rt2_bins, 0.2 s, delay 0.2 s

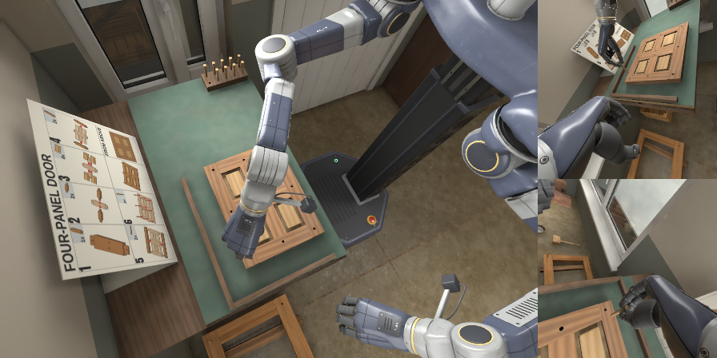R 598 149 131, -1 0 -100, 73 68 -1, 0, tips 15 41 125, 24 57 126, 6 52 126, -10 41 61, -21 40 55. L 434 385 143, 0 0 -100, -71 70 0, 45, tips 14 -17 125, 21 -78 126, 4 -77 126, -13 -78 122, -28 -80 109. Base. Camera 657 256 825, -23 -32 -92, -90 42 8

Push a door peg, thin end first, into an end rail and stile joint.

0 128 129 128 128 128 128 255 128 128 128 128 128 128 128 128 128 128 128 128 128 128 128 128 128 128 128 128 128 136 128 128 128 128 128 128 128 128 128 128 128 128 128 128 128 128 128 128
